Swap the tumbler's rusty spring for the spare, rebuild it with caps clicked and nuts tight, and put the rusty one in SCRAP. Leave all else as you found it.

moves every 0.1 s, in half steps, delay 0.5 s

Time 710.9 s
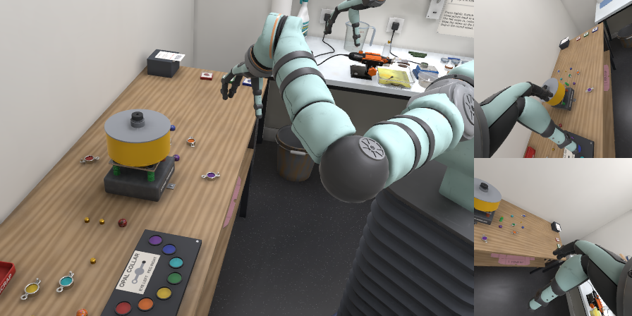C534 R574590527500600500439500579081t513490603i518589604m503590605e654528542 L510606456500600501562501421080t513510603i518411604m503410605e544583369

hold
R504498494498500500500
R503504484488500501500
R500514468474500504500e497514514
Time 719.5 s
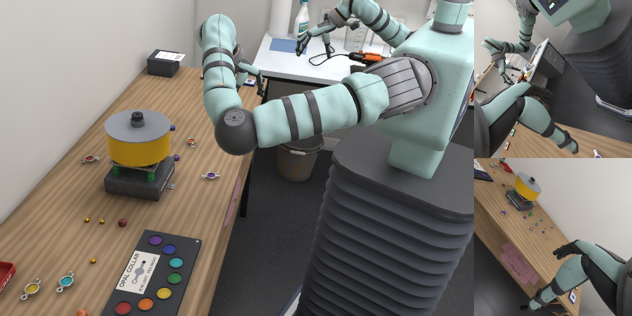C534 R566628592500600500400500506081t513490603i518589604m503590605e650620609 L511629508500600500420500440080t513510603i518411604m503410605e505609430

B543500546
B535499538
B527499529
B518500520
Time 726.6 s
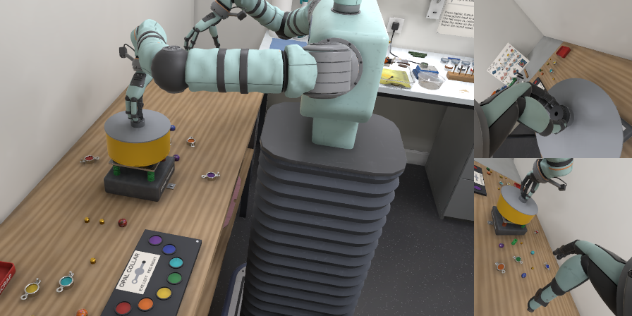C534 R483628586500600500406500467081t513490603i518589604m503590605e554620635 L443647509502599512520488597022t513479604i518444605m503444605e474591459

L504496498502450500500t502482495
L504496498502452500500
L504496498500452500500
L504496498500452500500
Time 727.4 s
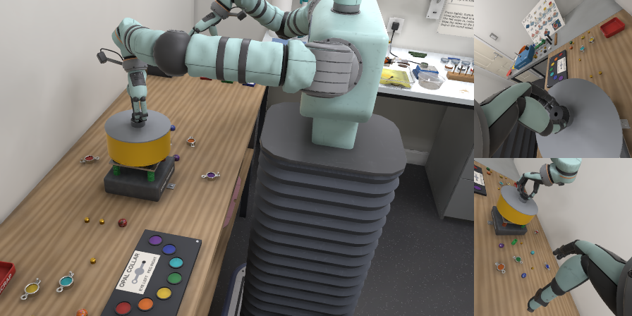C534 R483628586500600500406500467081t513490603i518589604m503590605e554620635 L443647509494599511454488588022t512479604i518444605m503444605e474585466

Lm501506498
L502496498502494500500t502483495i500512496
L504496498502454500500t502485496i500510497m501505499
L504496498500414502500t502486497
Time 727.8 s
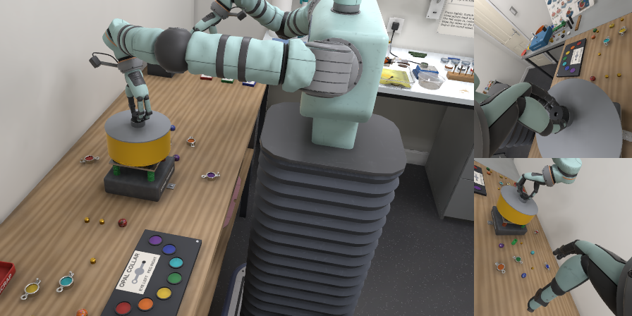C534 R483628586500600500406500467081t513490603i518589604m503590605e554620635 L443647509492599508433488573022t512479604i518444605m503444605e474584467

L504498498500396502500t502487497i499509498m500504499e494512473
L504498498502394500500i499508498e494532449
L502498498502394500500t502486496i499509497m500505498e497544434
L502498498500392500500t502484496i499510497
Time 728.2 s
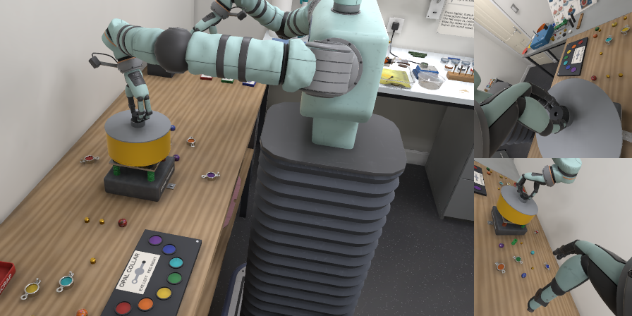C534 R483628586500600500406500467081t513490603i518589604m503590605e554620635 L443647509491599508428488568022t512479604i518444605m504444605e474584467

L502498500500392500500t502487497i499509498
L502498500502394500500t503485496i499510497
L500496498502394500500t503484496i499511497
L500498498502392500500
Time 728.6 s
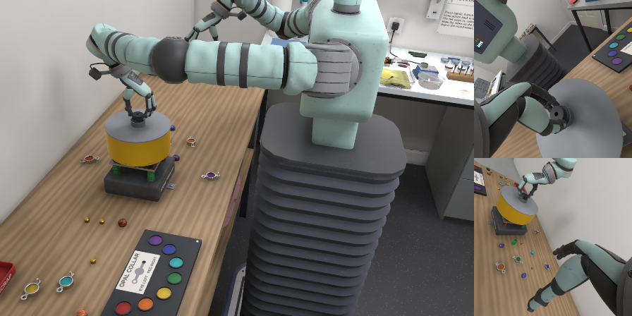C534 R483628586500600500406500467081t513490603i518589604m503590605e554620635 L444647509487599499401487497023t512479604i519444605m504444605e473587461

L500498498500392502500e513466439
L500496498500394502500
L500496498502394502500
L500498498502394500500
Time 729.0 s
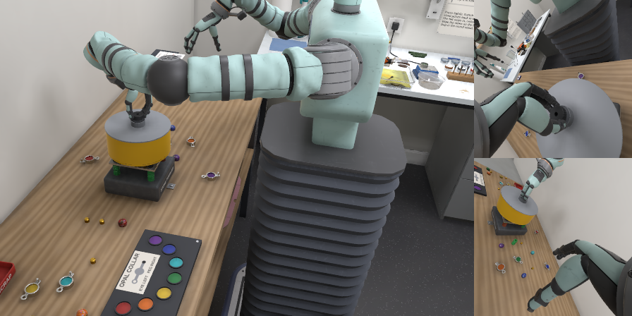C534 R483628586500600500406500467081t513490603i518589604m503590605e554620635 L444647509492599490435487425022t512479604i519444605m504444605e474590444

L500498498500394500500
L500496496500392500500
L500496496500392500500
L500498496500392500500
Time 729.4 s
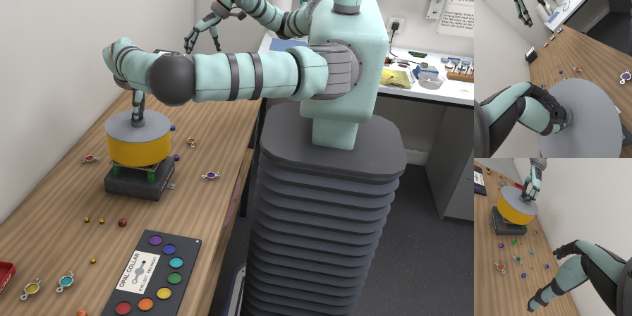C534 R483628586500600500406500467081t513490603i518589604m503590605e554621635 L444647509501599487511487401022t512479604i519444605m504444605e477583430

L500496496500392502500e491474572
L502496496498392500500t503488497i499508497m500504499
L502498496498392500500t501496499i499503499m500501500
L502496496498400500500t500501500i500499500m500499500
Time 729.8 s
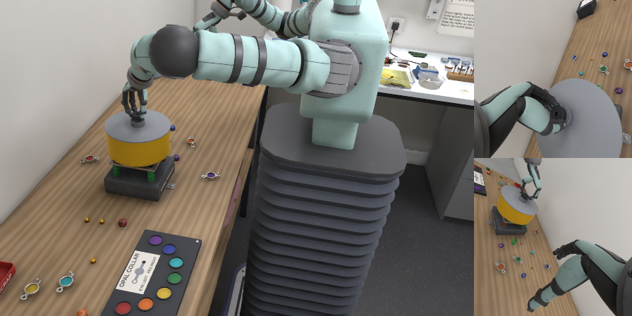C534 R483628586500600500406500467081t513490603i518589604m503590605e554620635 L444647509510599493580487441022t512479604i519444605m504444605e477571432

L502496498498438500500t500501500
L504496498498486500500t500502500i500498500m500498500
L504498496498542500500t500503500i500497500m500498500
L502498496498588500500t500505500i500493500m500495500e497520434
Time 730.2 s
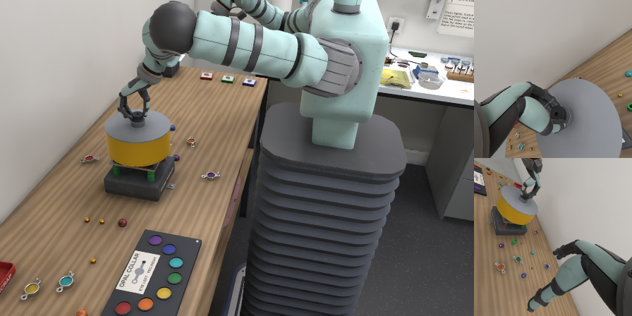C534 R483628586500600500406500467081t513490603i518589604m503590605e554620635 L443647509513599503598487518022t512479604i519444605m504444605e476565445

L502498498500606500500m500495500
L504498498502610500500t501503500i499496500e504530420
L504496498502612500500i499499500
L502496500500610500500
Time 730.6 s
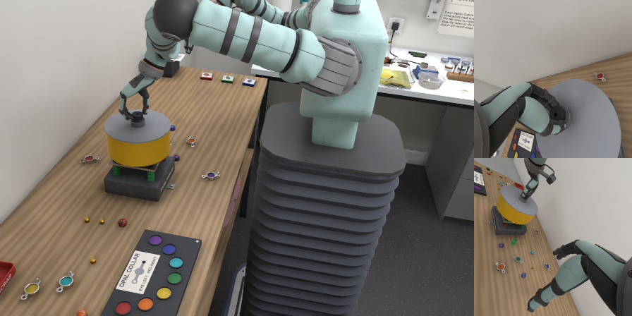C534 R483629586500600500406500467081t513490603i518589604m503590605e554620635 L443646510511599506588488547027t512481604i519442605m504441605e476562455

L502498500500608500500
L502498498502606500500
L502498498502606500500
L502498498500608498500
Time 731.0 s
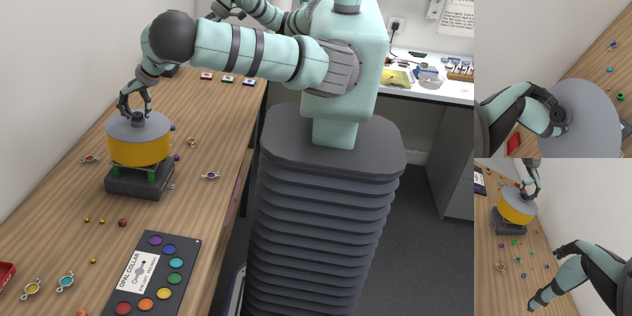C534 R483628586500600500406500467081t513490603i518589604m503590605e554620635 L444646509512599496595487470037t512485604i518436605m504436605e476567440

L504498498500610498500
L504498498502612500500
L504498498502612500500
L504498498500610500500
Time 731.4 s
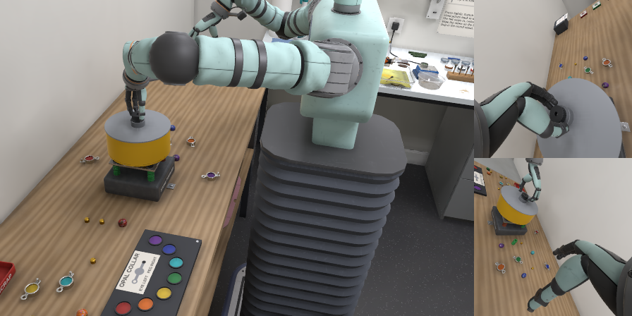C534 R483628586500600500406500467081t513490603i518589604m503590605e554620635 L444646509505599488542487410037t513486604i518436605m504436605e478573430

L504496498500610500500
L504496498500610500500e494502588
L502496496498610502500
L502496496498610502500
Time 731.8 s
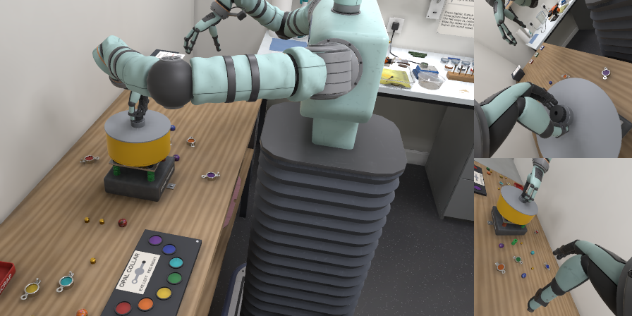C534 R483628586500600500406500467081t513490603i518589604m503590605e554620635 L444646509495599489461488409037t513486604i518436605m504436605e476586434

L502498496498610502500
L500496496498608504500
L500496494498608504500
L500496496498610504500t500497500i500503500m500503500e503488516
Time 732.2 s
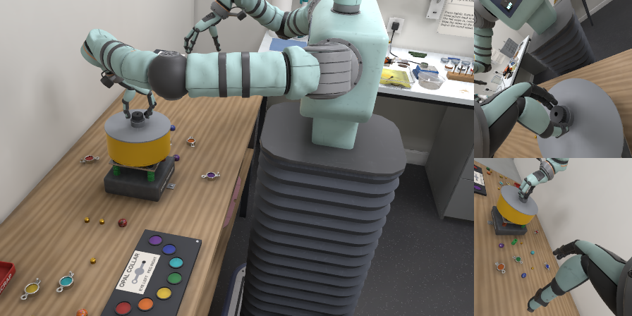C534 R483628586500600500406500467081t513490603i518589604m503590605e554620635 L444647509489599497406489469037t513486604i518436605m504436605e473590450

L498496496498610502500t500495500i500505500m500505500e500478506
L498496496498610502500t500495500i500505500m500505500e497484492
L500496498500610502500t500495500i500506500m500505500e496498476
L500496498500604500500t500496500i500506500m500505500
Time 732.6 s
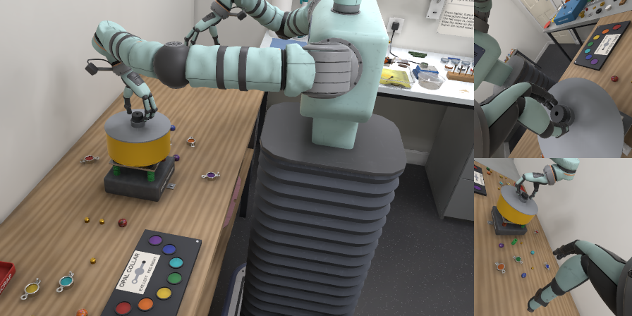C534 R483628586500600500406500467081t513490603i518589604m503590605e554620635 L444647509490599507414488549037t513486604i518436605m504436605e474591464

L500496498500566500500t500496500i500501500m500505500
L500498498500522500500t500499499i500503499m500501499
Lt500492498i500507498m500502499
Lt501486496i499510497m500503498
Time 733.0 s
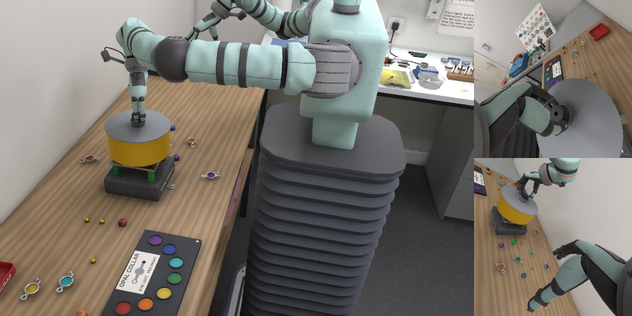C534 R483628586500600500406500467081t513490603i518589604m503590605e554620635 L443647509497599512480488597028t513481604i518441605m504441605e474588464

L502496498500494500500t501483496i499511497m500505499
L502496498500458500500i499512497m500505498
L504498496502416500500
L504498496502394500500
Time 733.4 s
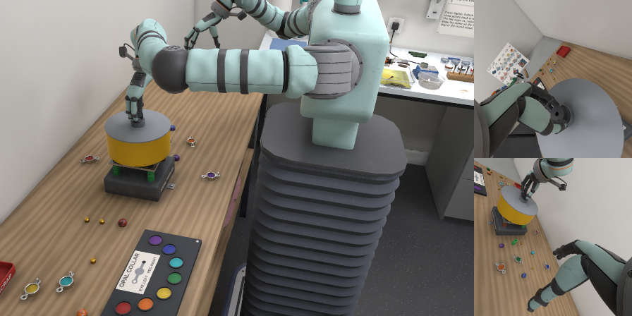C534 R483628586500600500406500467081t513490603i518589604m503590605e554620635 L443646509503599512520488597024t513480604i518442606m503444605e474591459

L504496498500390500500t503484496
L504496498500392500500
L504496498500392500500
L504496498500392500500
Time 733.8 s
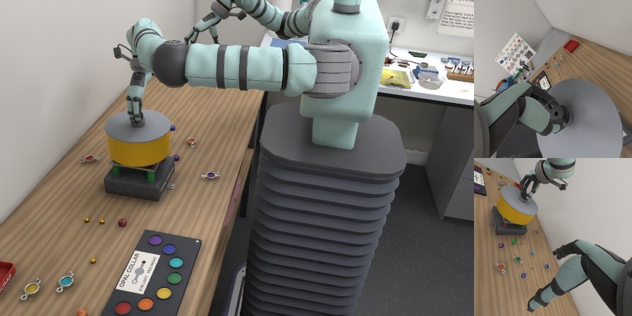C534 R483628586500600500406500467081t513490603i518589604m503590605e554620635 L443647509500599512497488599022t512478604i518443605m503444605e474589461

L504498498500392500500e495526462
L504498498500392500500e494548441
L504498498500390500500
L502498498500390502500
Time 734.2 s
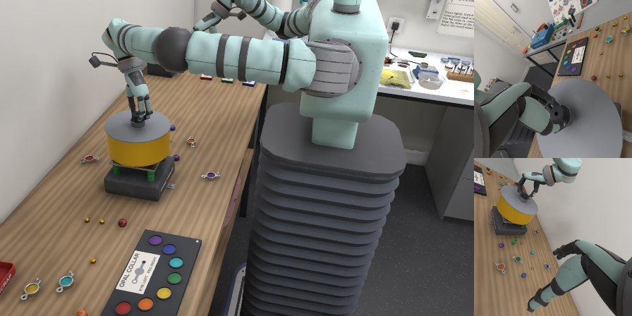C534 R483629586500600500406500467081t513490603i518589604m503590605e554620635 L443646509491599508424488564022t512478604i518443605m503444605e474584467

L502498498500392502500
L502498498502392500500
L500498498502390500500
L500498498502390502500
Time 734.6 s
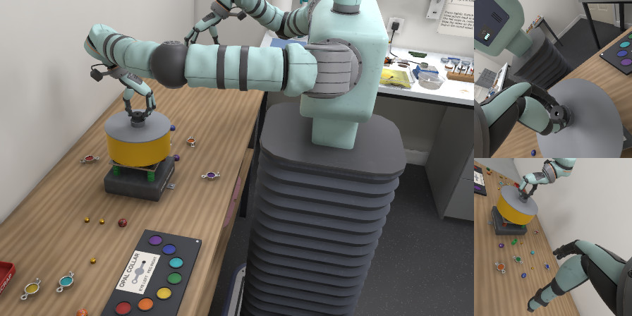C534 R483628586500600500406500467081t513490603i518589604m503590605e554620635 L444646509488599498402488486022t512478604i518443605m503445605e473588459

L500498498500392502500
L500498498500392502500
L500498498500392502500
L502498498502392500500
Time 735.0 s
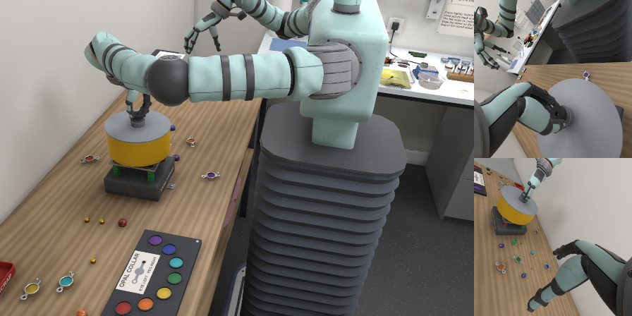C534 R483628586500600500406500467081t513490603i518589604m503590605e554620635 L444646509494599489445487417022t512478604i518443605m503445605e474589441

L502498498502392500500
L502496498500390500500t504484495m501503499
L502496498498390502500
L500498498498390502500
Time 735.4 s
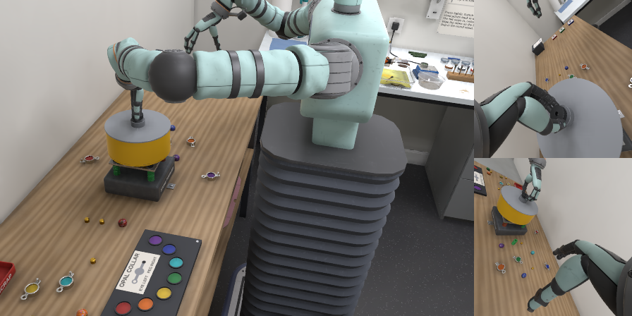C534 R483628586500600500406500467081t513490603i518589604m503590605e554620635 L443646509503599487525487404022t512478604i518443606m503445605e477581429

L502496498498390502500t504487496i500509497e492472584
L502496498498390500500t501495499i500503499m500501500
L502496498498394500500t500501500i500499500m500499500
L502496498496432502500t500501500m500499500
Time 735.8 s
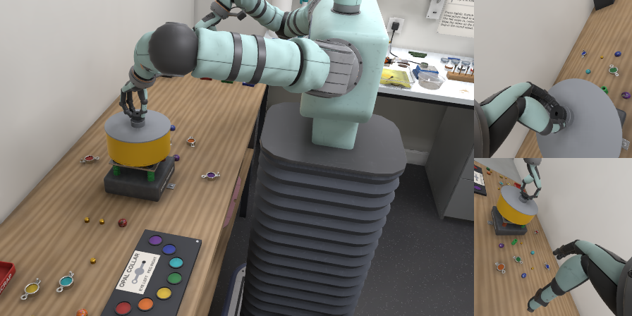C534 R483628586500600500406500467081t513490603i518589604m503590605e554620635 L443646509512599495588487454022t511478604i518443606m503444605e477570433

L502496498496482502500t501502500i499498500m500498500
L502498498498538500500t501502500i500498500m500498500
L502498498500586500500t501505500i500495500m500495500
L502498496500606500500t501505500i500495500m500494500e500526422
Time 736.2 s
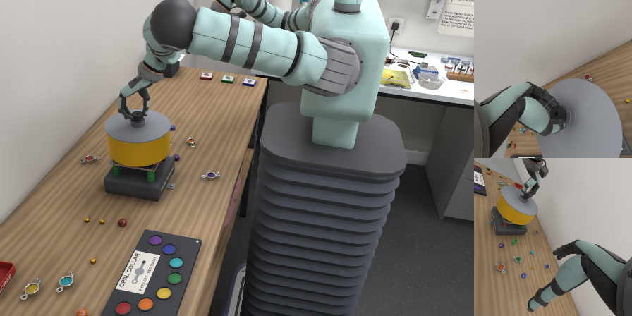C534 R483628586500600500406500467081t513490603i518589604m503590605e554620635 L443646509512599506593487535023t511479604i518443605m503443605e476565449

L504498496500610500500
L504498498500610500500m500498500
L502496498500610500500
L504498500500608500500m500501500
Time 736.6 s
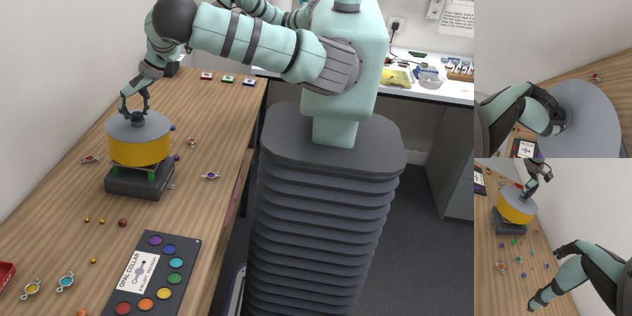C534 R483629586500600500406500467081t513490603i518589604m503590605e554620635 L443646510512599504594488533028t511481604i518440606m503440605e476563453

L504498500502608500500
L502498498502608498500
L500498496500608498500
L502498498500610500500
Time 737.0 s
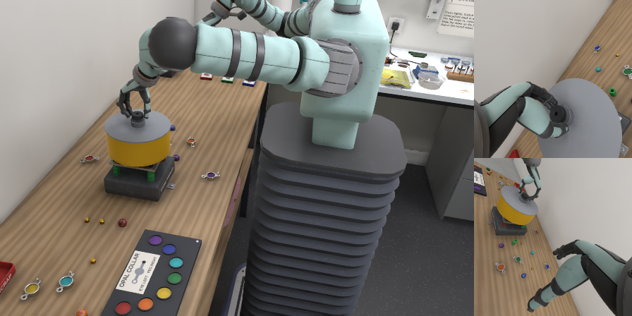C534 R483628586500600500406500467081t513490603i518589604m503590605e554620635 L444646509511599493587487453037t512486604i518436606m503435605e476569436

L506498498502610500500
L506496498502610498500
L504496498500610500500
L504498498500610500500
